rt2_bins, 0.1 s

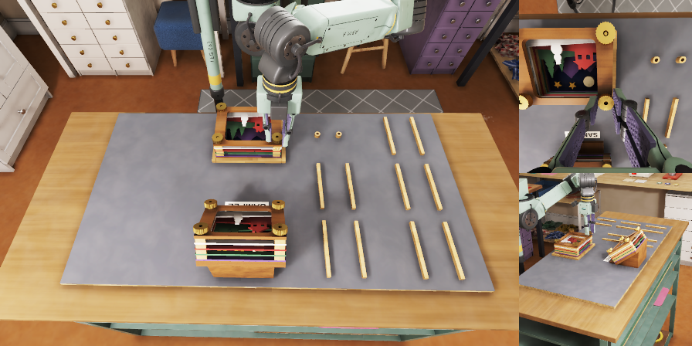R 569 -35 959, 0 0 -100, 25 97 0, 24. Base. Camera 997 -160 1508, -52 10 -85, 22 98 -2

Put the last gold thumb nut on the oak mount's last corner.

0 128 128 128 128 128 84 217 128 128 128
